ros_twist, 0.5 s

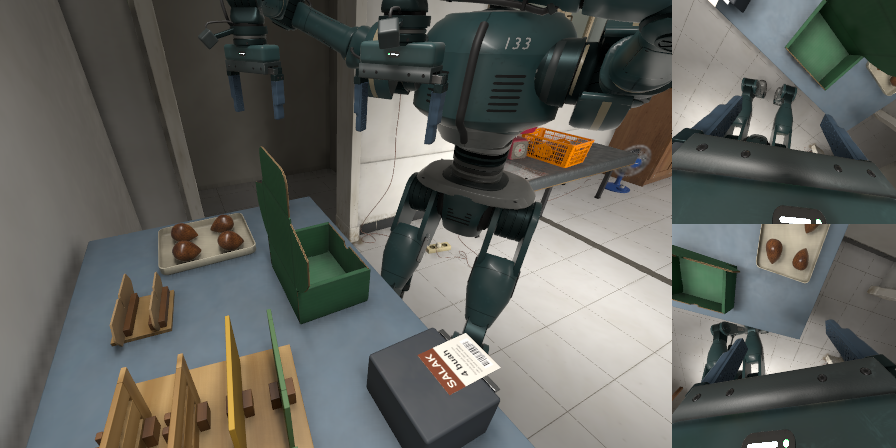R 331 -379 291, 0 0 -100, 0 -100 0, 110. L 350 -52 304, 0 0 -100, 0 -100 0, 110. Base. Camera 828 167 444, -70 -48 -52, -57 82 0

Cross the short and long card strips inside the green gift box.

right_twist: {linear: {x: 0.000, y: 0.000, z: 0.000}, angular: {x: 0.00, y: 0.00, z: 0.00}}
right_gripper: {position: 0.110}
left_twist: {linear: {x: 0.000, y: 0.000, z: 0.000}, angular: {x: 0.00, y: 0.00, z: 0.00}}
left_gripper: {position: 0.110}
cmd_vel: {linear: {x: 0.035, y: -0.085}, angular: {z: 0.062}}
